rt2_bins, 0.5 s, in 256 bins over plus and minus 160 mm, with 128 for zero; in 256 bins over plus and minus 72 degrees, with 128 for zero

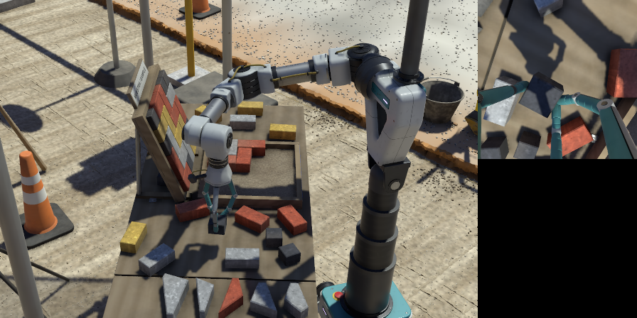R 563 8 946, 0 0 -100, -39 -92 0, 31, tips 0 -56 200, 5 1 198, -5 1 198. Base. Camera 931 1558 2288, -22 -79 -58, -96 27 0

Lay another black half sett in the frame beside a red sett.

0 82 43 133 125 128 141 210 128 128 128 128 128 128 128 128 128 128 128 128
